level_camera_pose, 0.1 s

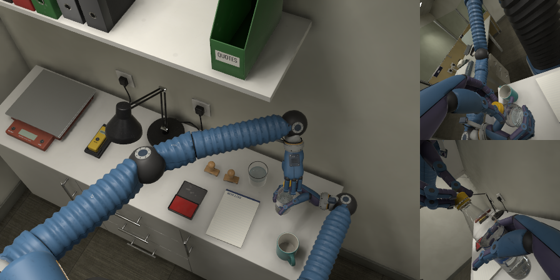R 167 1581 711, -92 12 -37, -38 0 93, 40, tips 14 10 146, 23 66 141, 6 64 141, -11 72 138. L 189 1454 737, 1 100 0, -2 0 100, 27, tips 15 -21 145, 23 -62 142, 6 -63 143, -10 -58 137. Camera 1741, -5 84 53, 100 5 0
R542895428408512463462500593040t500500500i500500500m500500500r500500500 L547864434501600500498500600027t500500500i500500500m500500500r500500500

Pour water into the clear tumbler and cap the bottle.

R542895428408512463462499593025t502518501i499487497m499495498r500495499 L548864434501600500501500600012t500493500i500504498m500503499r500499500
